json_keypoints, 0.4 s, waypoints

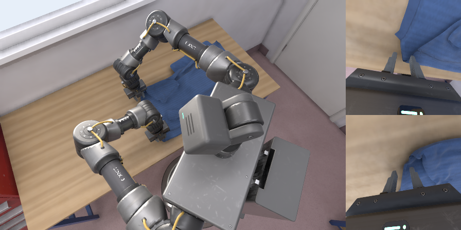R 530 -233 35, -3 -6 -100, -53 -85 7, 34. L 307 -72 35, -9 -2 -100, -52 -85 7, 35. Base. Camera 95 172 1021, 20 -36 -91, -90 -45 -2
{"right": {"points": [534.3, -225.5, 154.5, 544.5, -209.9, 33.0, 516.3, -255.6, 36.6]}, "left": {"points": [318.6, -69.6, 154.1, 293.1, -95.4, 36.5, 321.6, -49.0, 32.8]}, "base": [0.0, 0.0, 0.000]}

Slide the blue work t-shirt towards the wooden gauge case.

{"right": {"points": [528.6, -228.7, 133.9, 538.0, -212.7, 12.3, 510.1, -257.9, 15.9]}, "left": {"points": [318.8, -69.7, 134.7, 293.0, -96.2, 17.3, 321.3, -49.8, 13.3]}}
